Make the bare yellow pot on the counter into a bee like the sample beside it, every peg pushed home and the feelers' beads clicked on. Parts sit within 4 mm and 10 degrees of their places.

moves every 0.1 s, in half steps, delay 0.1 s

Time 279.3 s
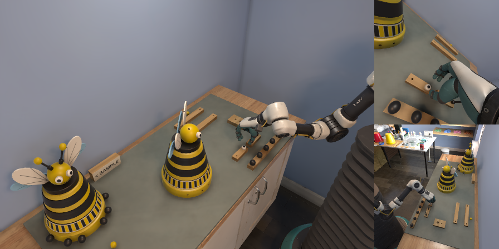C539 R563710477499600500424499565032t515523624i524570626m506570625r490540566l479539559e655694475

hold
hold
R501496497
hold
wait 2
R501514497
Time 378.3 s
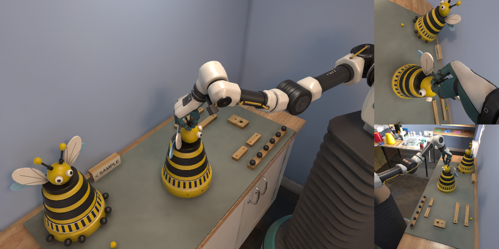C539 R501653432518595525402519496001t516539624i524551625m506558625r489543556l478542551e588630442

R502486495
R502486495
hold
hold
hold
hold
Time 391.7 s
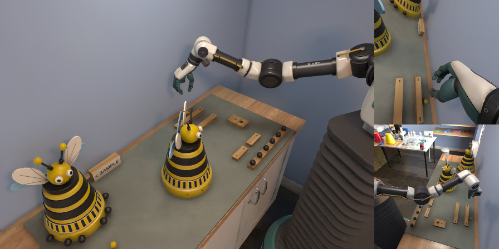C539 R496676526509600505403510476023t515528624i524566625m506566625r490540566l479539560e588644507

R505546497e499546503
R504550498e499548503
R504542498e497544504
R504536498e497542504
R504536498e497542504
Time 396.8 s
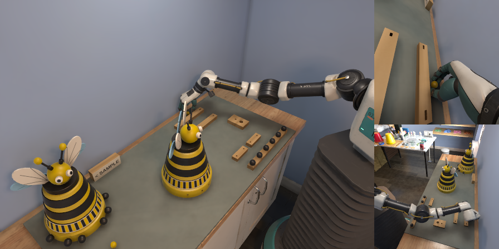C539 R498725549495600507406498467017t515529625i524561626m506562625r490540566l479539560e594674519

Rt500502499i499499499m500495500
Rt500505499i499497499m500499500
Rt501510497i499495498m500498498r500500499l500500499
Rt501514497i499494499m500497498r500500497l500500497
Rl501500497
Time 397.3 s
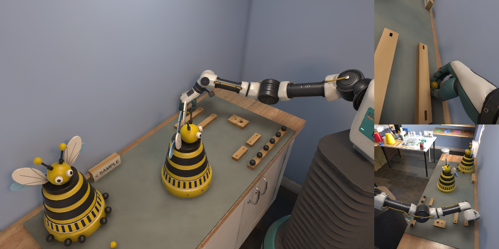C539 R498725549495600507406497467015t515530625i524559626m506559625r490540566l479539559e594674519

Rt502512497i499494498r500500497
Rr500500497l501501497
Rm500496498
Rr500500497
Rr500501497l500500498
hold
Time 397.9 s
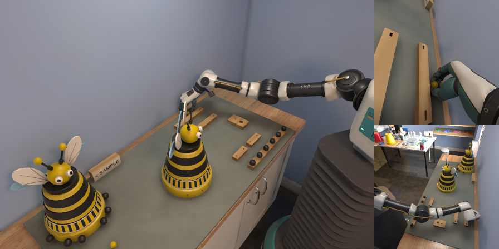C539 R498725549495600507406497467013t514531625i525559626m506560625r490540560l479540554e594675519

Rr500501497l500500498
hold
hold
Rr500501499l500501499
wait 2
R505478496
R505458496
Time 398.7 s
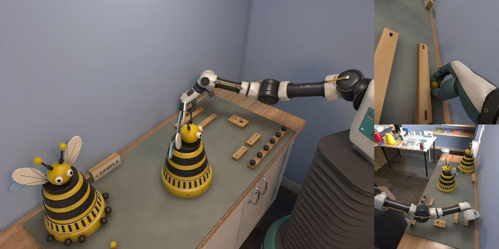C539 R498724548495600507406498467013t515531625i525559626m506560625r490542556l478541551e595675520

R507438492497496504500
R513432481492492506500
R519426460485484510500
R524424438482480513500
R527422423480476514500
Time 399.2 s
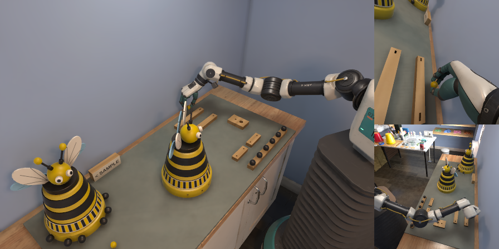C539 R500708541488599498410489459013t515531625i525559626m506560625r490542556l478541551e602675529

R528424416480474514500
R525424417481474516500
R523424418481476516500
R519422420483476515500
R518422421484476512500
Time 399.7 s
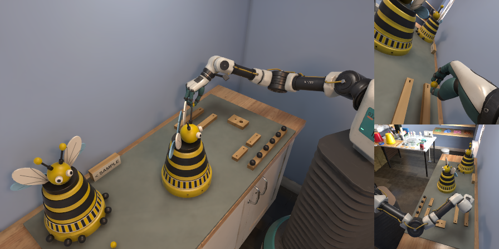C539 R506690520478596480423471443013t515531625i525559626m506560625r490542556l478541551e611671539

R516420422486476513500
R514418422488476512500
R510418424490476511500
R508418423491478509500
R505416422493478508500
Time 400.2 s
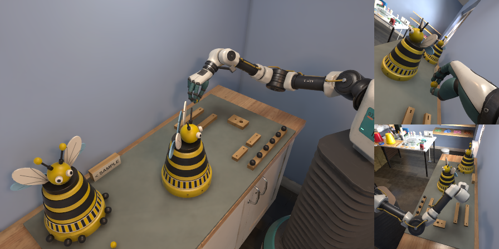C539 R508672502474591467438459433013t515531625i525559626m506560625r490542556l478541551e608670537

R503416423494480507500
R501418424495480509500
R501420422496480506500
R499420419498480505500
R495424416500482504500
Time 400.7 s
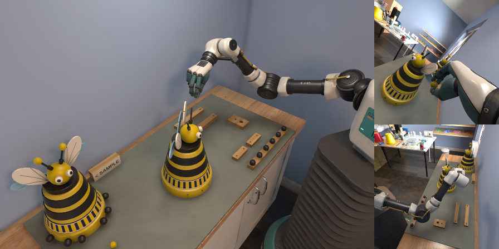C539 R507652482476588459454452425013t515531625i525559626m506560625r490542556l478541551e594669522

R494428412500484504500
R492436409502484504500
R492452409502484504500
R492472413504484503500
R493496435502488504500
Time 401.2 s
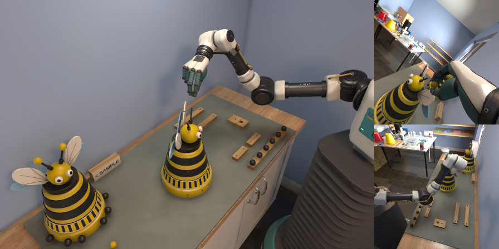C539 R504637458480588456468452418013t515531625i525559626m506560625r490542556l478541551e579659495

R497508457502492504500
R499510480
hold
hold
Rt503511497i498493498r500501499l500501500
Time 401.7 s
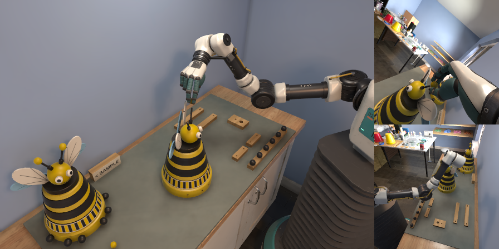C539 R503639452480588456472452417013t515531625i525559626m506560625r490542556l478541551e578659491

hold
hold
hold
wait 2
R504498498
R503502496
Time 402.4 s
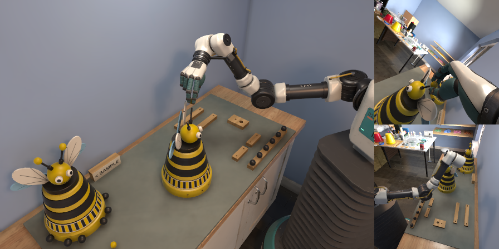C539 R503639452480588456472452417013t516531625i524560626m506559625r490543556l478542551e578659491

R502506495500498500500
R501508493
R501508493
R502508495502500499500t500511497
R504506494
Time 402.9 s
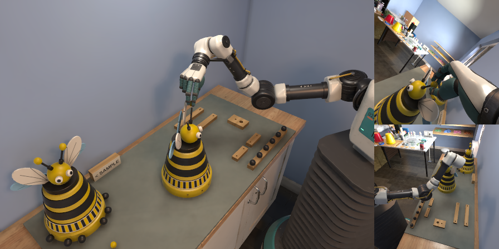C539 R503641451481588456472452417013t516531625i524560626m506559625r490543556l478542551e578660490

R504506494
R503506492
R503506492
hold
R503500496
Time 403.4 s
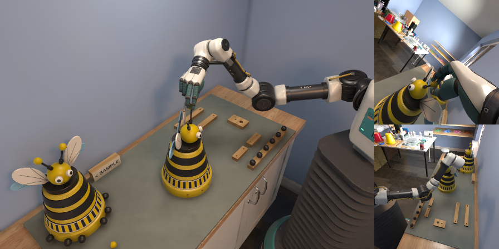C539 R503644450481588457472453416013t515531625i524560626m506560625r490543556l478542551e579662490

hold
hold
Rt501510497i499494498m500497499
Rt501504499i499497499m500499499
Rt500499500i500501500m500501500
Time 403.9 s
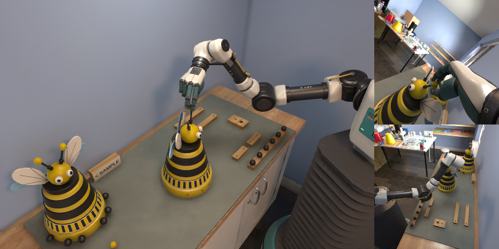C539 R503644450481588457472453416013t515531625i524560626m506560625r490543556l478542551e579661489

Rt500498500i500503500m500503500
Rt500496500i500505500m500504500
Rt500494499i500508499m500508500r500499502l500499501
Rt500496499i500506499m500505500r500498506l501498505
Rt500499500i500503500r500499504l500499503
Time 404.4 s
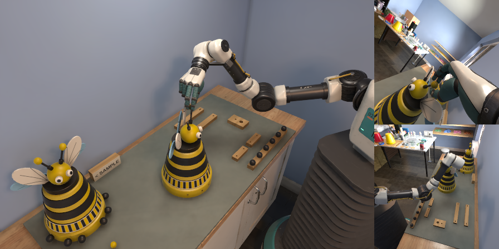C539 R503644449481588457472453416025t515526625i524566625m506566625r490542557l478541552e579662489

Rr500498504l501498505
R504488503498498496500r500499505l500500503
R503478507497494488500
R503472512498492486500i499499500l500500502
R502474510498492486500r500500502l501499502
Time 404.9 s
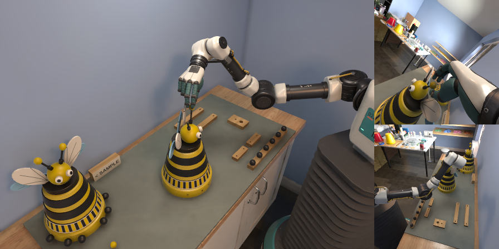C539 R503642451487588455472453416027t515526625i524568626m506567625r490540565l478540558e578659489

R504482505498494490500
hold
hold
R504496500t500504500i500497500m500498501
Rt500507500i500494500m500496501
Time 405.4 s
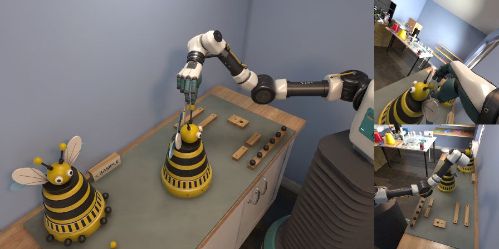C539 R503640452493588453472454416025t515527625i523567626m506567625r490540566l479539559e577652489

Rm500495500
Rt500506500i500494500m500494500
Rt500506500i500494500m500494500
Rt500506500i500494500m500494500
Rt500506499i500493499m500494499
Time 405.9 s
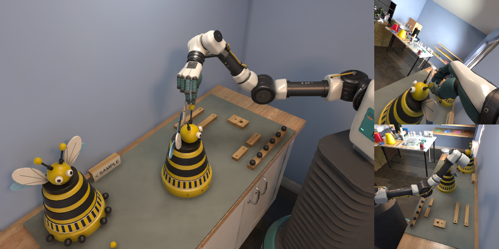C539 R503640452493588453472454416008t515536625i523558626m506560626r490540566l479539559e577652489

Rt500506499i500493499m500494499
Rt500505500m500495500
Rt500502500i500498500m500498500
Rt501504498i500498499m500498499r500500499
Rt501509497i499495499m500496498r500500497l500500498
Rt501511496i499494498m499495498l501500497
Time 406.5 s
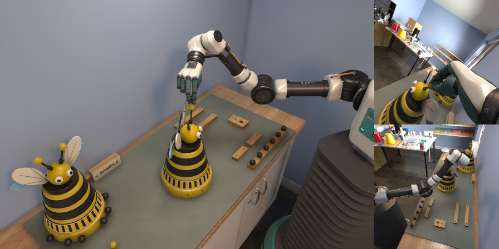C539 R503640452493588453472454416000t515542624i524551625m506552625r490540566l479539559e577652489

Rt500503499i499497499m500498499r500500497
Rr500500497l500500497
R503500496t501503499
R503502496503500501500m500499500r499501498l500501499
R503504496
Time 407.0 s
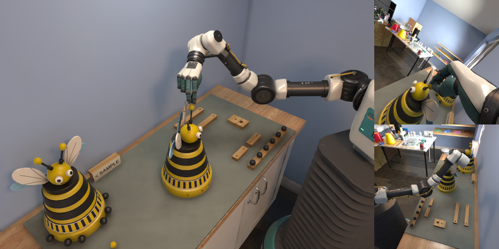C539 R503640452493588453472454416000t515542624i524550625m507552625r491540561l479539555e577652489

R504504494r500502499l500501500
R504504494r500501500
R504508494t501507498i499497499m500498499
R501510493t501508498i499496499m500497499l500500499
R500512491t501507498m500498499r500500499
